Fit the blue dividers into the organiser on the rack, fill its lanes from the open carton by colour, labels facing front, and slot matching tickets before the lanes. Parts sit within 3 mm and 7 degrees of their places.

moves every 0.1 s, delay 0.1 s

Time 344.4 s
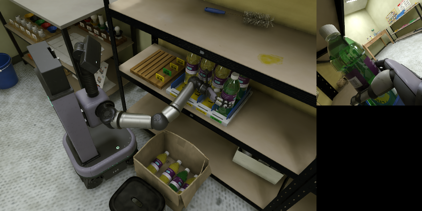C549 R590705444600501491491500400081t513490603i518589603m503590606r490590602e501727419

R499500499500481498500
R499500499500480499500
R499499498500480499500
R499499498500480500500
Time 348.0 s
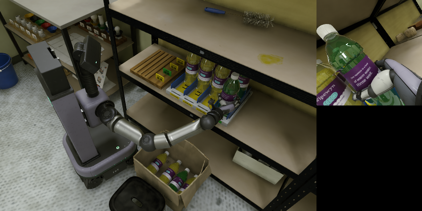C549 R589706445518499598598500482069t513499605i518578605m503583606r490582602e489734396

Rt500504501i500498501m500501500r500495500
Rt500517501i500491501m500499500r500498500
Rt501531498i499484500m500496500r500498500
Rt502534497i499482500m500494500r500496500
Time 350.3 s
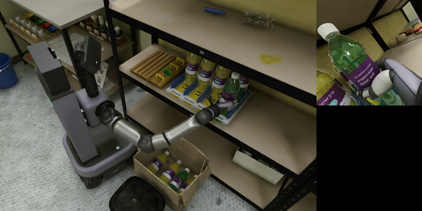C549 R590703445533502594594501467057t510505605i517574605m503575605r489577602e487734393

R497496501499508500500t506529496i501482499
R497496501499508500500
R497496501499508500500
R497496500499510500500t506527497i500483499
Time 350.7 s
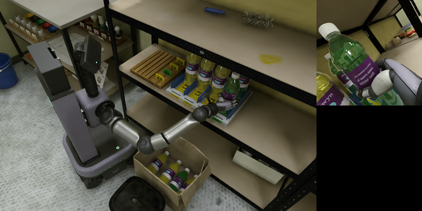C549 R590703445543503590590501457056t511506605i517574605m503575606r489576602e486734392

R497497500499511500500t506525497i500484499
R497497500499512500500t505524497m500496499
R498497501499512500500t505523498i501485500r500495500
R498496501500513500500t505522498i501486499m501497499
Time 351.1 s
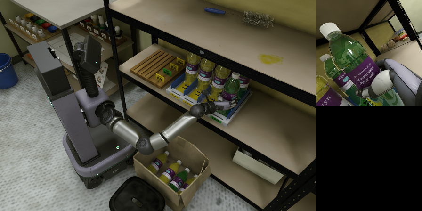C549 R590703444554504584584500446056t512505605i516574605m502575605r489576602e485735391

R498496501500513500500t505521498m501497500
R497496501500513499500
R497496501500514499500m500497500
R497496501499518500500
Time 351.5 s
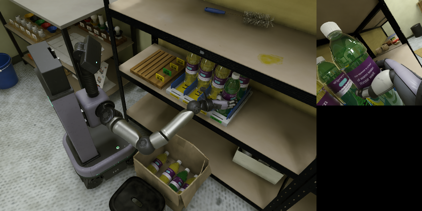C549 R590703444565504576576500435057t512505605i517574605m503575605r489576602e486734392

R498496502500521500500t504519499i501487500r501496500
R498496502500524500500i501488500m500498500
R497494502500525499500t504518499
R497494501500525499500t504519499
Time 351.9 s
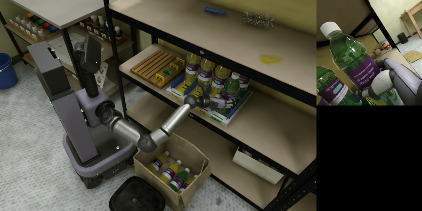C549 R590703444579504562562500421057t512505605i517574605m503575605r489576602e488733394

R497495501499525499500t504522498i500486500m500497500
R498496501500525500500t504523498i500485500m500496500
R498497502500525500500t504524498r501495500
R497496502500524500500t505524498
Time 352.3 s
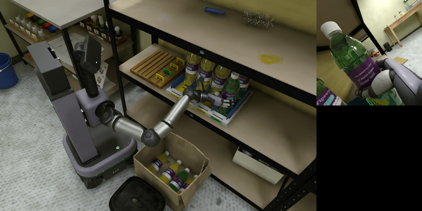C549 R590703444593504538538500407057t512505604i516574605m502576605r489576602e492729400

R497496502499524500500t505525497i501484499
R498496502499525500500t505526497i501483499e515492534
R498496502500525500500m501495499e515491538
R498497502500525500500t505525497i501484499
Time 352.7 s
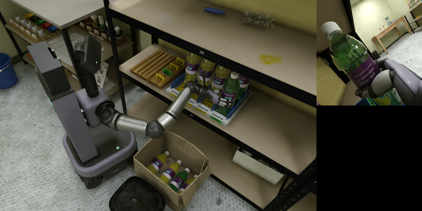C549 R590702443600504508508500400057t512505604i517574605m502575605r489576602e498725413

R498497502500521500500t505523498i500485500m501496500
Rt505522498i500486500m500497500
Rt505520499i500487500
hold
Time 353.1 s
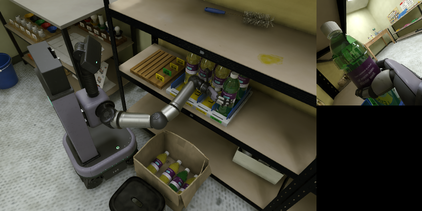C549 R590702443599504487487500401057t512505605i516574605m503575605r489576602e501723422

Rt505522498i501485499
Rt505525497i501484499m500496500
Rt505528496i501482499m500495500
Ri501483499
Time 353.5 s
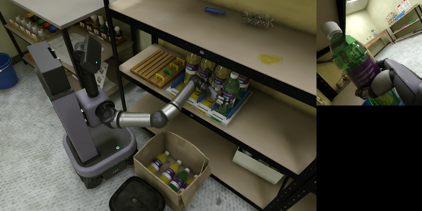C549 R590703443599504486486500401057t512505605i517574605m502575605r489576602e501722422

R498496500t505525497i501484499
R497495500t504522498i501486500m501496500
Rt504519499i501488500m501497500
Rt504517499i501489500m501498500r501496500
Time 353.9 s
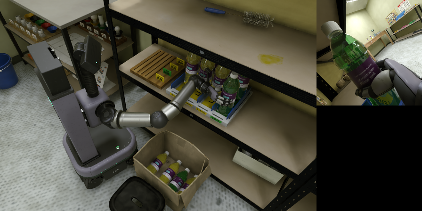C549 R590702443599504486486500401056t512506605i517574605m502575606r489576602e500722422

hold
Rt504519499i500487500
Rt505522498i500486499m500497499
R499497501t505525497i500484499m500496499
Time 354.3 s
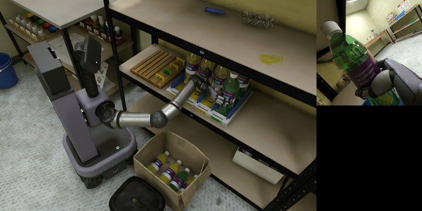C549 R590702443599504486486500401057t512505605i517574605m503576606r489576602e500722422

R500499502499500501500t505527497i501483499m500495499r500495500
R501502503t505526497
R501504502498500501500t505524498i501485500m500496500
R500505501t504517499i500489500m500497500r501497500
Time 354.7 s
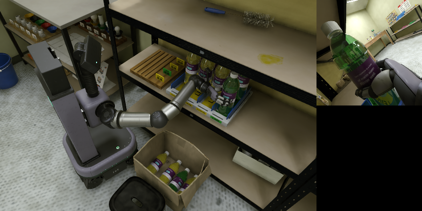C549 R590703443599504486486499401057t512505605i517574605m503575605r489576602e501723422

Rt501506500i500496500m500499500r500499500
Rt500499500i500501500m500501500r500501500
Rt500498500i500502500m500502500r500502500
Rt501498500i500503500m500503500r500503500
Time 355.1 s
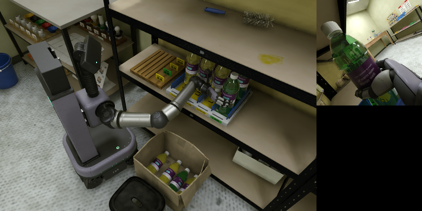C549 R591705443599504486486498401061t511503604i516576605m502576605r489577602e501723422

Rt501497500i500503500m500504500r500504500
R499499501t501488499i501511499m501512500r501511500
Rt501486498i502512499m501512500r501508500
Rt501491499m501508500r501507500
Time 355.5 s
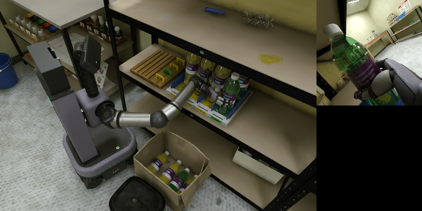C549 R591704443599504486486498401071t512498604i516582605m502582605r489583602e501723422

Ri501502500
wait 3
R500500500
hold
Ri499499501
hold
hold
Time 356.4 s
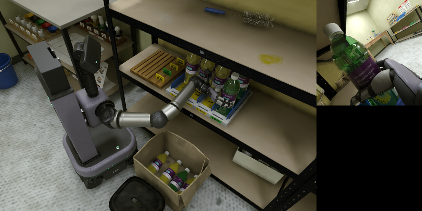C549 R591705443599505486486498401081t513489603i517589604m503590605r490590602e501723422

hold
R499500500501495498500
R499501499502489496500
R499502498502484495500
R499501498502481496500
